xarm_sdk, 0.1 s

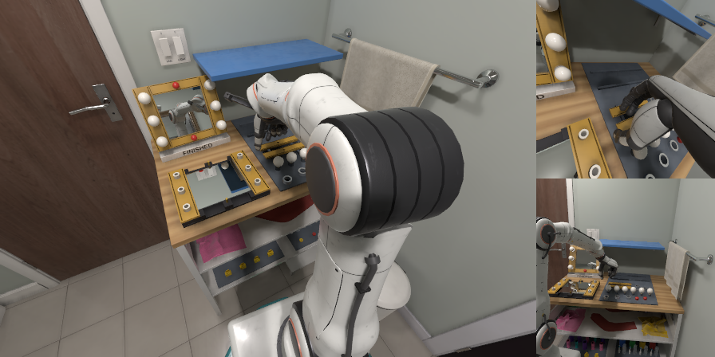R 674 -82 102, 16 15 -98, 75 -66 3, 47, tips 21 31 177, 33 100 178, 9 99 178, -14 57 93, -30 56 85. Base. Head -20 45. Camera 18 129 584, 67 -24 -71, -34 -94 0
arm.set_servo_cartesian([673.7, -82.3, 102.4, 178.5, -12.5, 49.0])
arm.set_gripper_position(293)
arm.move_thumb(21.3, 31.2, 176.7)
arm.move_index(33.3, 99.7, 178.1)
arm.move_middle(9.1, 99.1, 177.6)
arm.move_ring(-13.8, 57.3, 93.5)
arm.move_little(-30.5, 55.6, 84.6)
base.move(0.0, 0.0, 0.0)
head.move(-19.6, 44.9)

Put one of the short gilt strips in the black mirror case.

arm.set_servo_cartesian([683.8, -95.9, 100.4, 178.4, -10.3, 55.6])
arm.set_gripper_position(237)
arm.move_thumb(21.8, 35.5, 176.2)
arm.move_index(33.3, 95.7, 177.5)
arm.move_middle(9.1, 96.9, 177.2)
arm.move_ring(-13.9, 57.4, 92.8)
arm.move_little(-29.9, 55.6, 83.6)
base.move(0.1, 0.0, 0.0)
head.move(-19.5, 44.9)
